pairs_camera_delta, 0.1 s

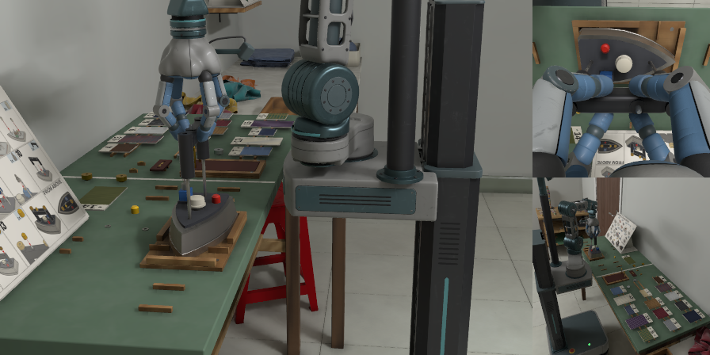R -126 -83 1212, 2 95 30, -80 20 -57, 33, tips 0 -25 156, 25 0 157, 0 26 157, -26 0 157. Base. Camera 493, -2 -95 -31

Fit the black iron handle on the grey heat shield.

position x=+0 y=+3 z=+1 grip=-15 thumb thumb_x=+0 thumb_y=+11 thumb_z=-5 index index_x=-19 index_y=+1 index_z=-9 middle middle_x=-1 middle_y=-21 middle_z=-10 ring ring_x=+21 ring_y=+1 ring_z=-10 | base forward=+0 left=+0 turn_left=+0.0
